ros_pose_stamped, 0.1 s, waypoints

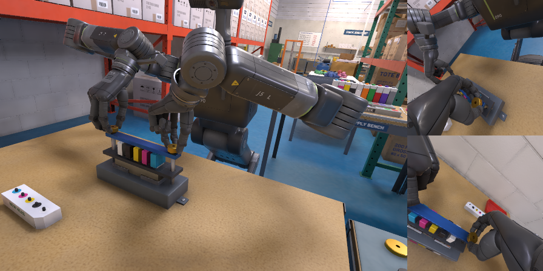R 484 -105 942, -1 0 -100, 100 -6 -1, 19, tips 16 30 123, 24 65 125, 5 64 124, -10 40 61, -21 40 55. L 486 87 942, 0 1 -100, 48 88 1, 18, tips 17 -31 123, 24 -63 124, 6 -66 124, -10 -40 61, -21 -40 55. Base. Camera 884 333 1161, -84 -38 -38, -44 89 9
right_pose: {position: {x: 0.4838, y: -0.1046, z: 0.9416}, orientation: {x: -0.726, y: -0.687, z: 0.002, w: 0.002}}
right_gripper: {position: 0.0186}
right_thumb: {thumb_x: 0.0159, thumb_y: 0.0305, thumb_z: 0.1235}
right_index: {index_x: 0.0237, index_y: 0.0645, index_z: 0.1247}
right_middle: {middle_x: 0.0054, middle_y: 0.0637, middle_z: 0.1239}
right_ring: {ring_x: -0.0098, ring_y: 0.0401, ring_z: 0.0607}
right_little: {little_x: -0.0209, little_y: 0.0400, little_z: 0.0547}
left_pose: {position: {x: 0.4860, y: 0.0867, z: 0.9420}, orientation: {x: 0.250, y: 0.968, z: 0.003, w: 0.001}}
left_gripper: {position: 0.0177}
left_thumb: {thumb_x: 0.0166, thumb_y: -0.0314, thumb_z: 0.1234}
left_index: {index_x: 0.0236, index_y: -0.0627, index_z: 0.1242}
left_middle: {middle_x: 0.0056, middle_y: -0.0657, middle_z: 0.1243}
left_ring: {ring_x: -0.0097, ring_y: -0.0400, ring_z: 0.0606}
left_little: {little_x: -0.0210, little_y: -0.0404, little_z: 0.0546}
base: {forward: 0.0000, left: 0.0000, turn_left: 0.000}

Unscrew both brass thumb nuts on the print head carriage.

right_pose: {position: {x: 0.4843, y: -0.1038, z: 0.9412}, orientation: {x: -0.639, y: -0.769, z: 0.000, w: -0.002}}
right_gripper: {position: 0.0040}
right_thumb: {thumb_x: 0.0195, thumb_y: 0.0647, thumb_z: 0.1075}
right_index: {index_x: 0.0210, index_y: 0.0466, index_z: 0.1185}
right_middle: {middle_x: 0.0053, middle_y: 0.0483, middle_z: 0.1172}
right_ring: {ring_x: -0.0098, ring_y: 0.0401, ring_z: 0.0583}
right_little: {little_x: -0.0209, little_y: 0.0399, little_z: 0.0531}
left_pose: {position: {x: 0.4871, y: 0.0864, z: 0.9411}, orientation: {x: 0.132, y: 0.991, z: 0.003, w: 0.001}}
left_gripper: {position: 0.0031}
left_thumb: {thumb_x: 0.0187, thumb_y: -0.0637, thumb_z: 0.1093}
left_index: {index_x: 0.0219, index_y: -0.0489, index_z: 0.1200}
left_middle: {middle_x: 0.0056, middle_y: -0.0492, middle_z: 0.1173}
left_ring: {ring_x: -0.0098, ring_y: -0.0400, ring_z: 0.0590}
left_little: {little_x: -0.0210, little_y: -0.0403, little_z: 0.0532}
base: {forward: 0.0005, left: 0.0002, turn_left: 0.000}
